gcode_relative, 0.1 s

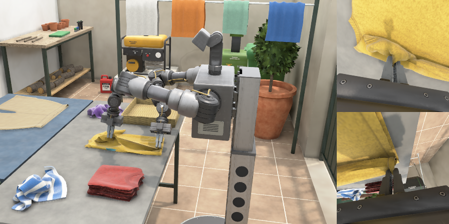R 322 15 51, 0 70 -72, -100 0 0, 5. L 597 -9 73, 16 6 -98, -99 1 -16, 5. Base. Camera -21 1690 923, 16 -92 -37, -98 -18 1

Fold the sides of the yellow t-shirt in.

T1 G91 G1 X-1.0 Y5.1 Z2.1 A-0.8 B-0.1 C0.1 S6.3
T2 G91 G1 X1.0 Y7.4 Z4.6 A-0.6 B0.7 C0.5 S4.1
